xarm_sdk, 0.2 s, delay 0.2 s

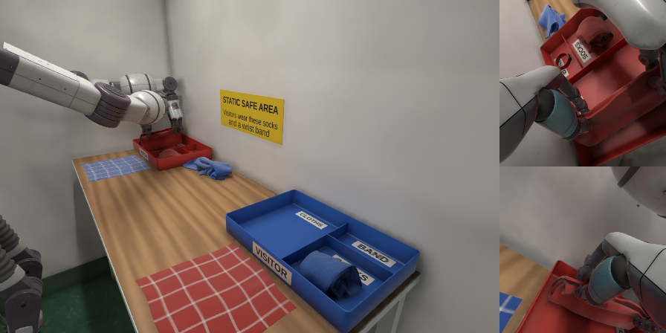R 668 359 101, 0 32 -95, 0 95 32, 3, tips 20 42 154, 32 65 155, 6 66 155. L 828 357 102, 8 32 -94, -2 95 32, 3, tips 21 -42 154, 30 -67 155, 4 -65 155. Base. Camera 265 -1159 477, 55 75 -36, 81 -59 1
right.set_servo_cartesian([668.2, 359.1, 101.3, 161.5, 0.1, -180.0])
right.set_gripper_position(20)
right.move_thumb(20.0, 42.2, 154.2)
right.move_index(31.7, 64.7, 155.0)
right.move_middle(5.6, 66.3, 155.5)
left.set_servo_cartesian([827.6, 357.2, 101.8, 161.4, 4.7, 179.7])
left.set_gripper_position(22)
left.move_thumb(21.3, -42.4, 154.1)
left.move_index(30.5, -67.0, 154.7)
left.move_middle(4.3, -64.6, 154.6)
base.move(0.0, 0.0, 0.0)

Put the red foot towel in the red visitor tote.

right.set_servo_cartesian([667.5, 344.8, 73.4, 164.2, 0.2, -179.9])
right.set_gripper_position(0)
right.move_thumb(25.6, 79.5, 139.2)
right.move_index(28.6, 43.7, 145.2)
right.move_middle(6.4, 53.2, 149.3)
left.set_servo_cartesian([826.7, 341.9, 73.2, 164.2, 4.9, 180.0])
left.set_gripper_position(0)
left.move_thumb(25.3, -78.1, 139.5)
left.move_index(28.9, -45.9, 144.9)
left.move_middle(6.8, -53.6, 149.4)
base.move(0.0, 0.1, 0.0)
